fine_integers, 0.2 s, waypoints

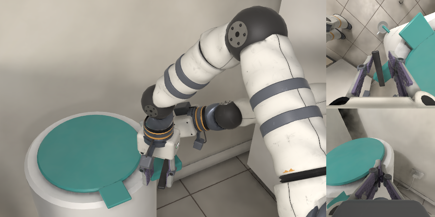R 625 197 666, 64 64 -43, 64 -75 -16, 0. L 450 255 678, 0 -1 -100, 74 67 -1, 40. Camera -118 554 1449, 66 -36 -66, -47 -88 1
62531,19664,66606,-21985,-6925,-12968,0,44970,25528,67783,12671,28740,-119,4025

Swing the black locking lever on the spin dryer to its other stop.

62530,19642,66000,-22086,-6938,-12891,0,47461,27104,67797,17232,26184,-71,1449
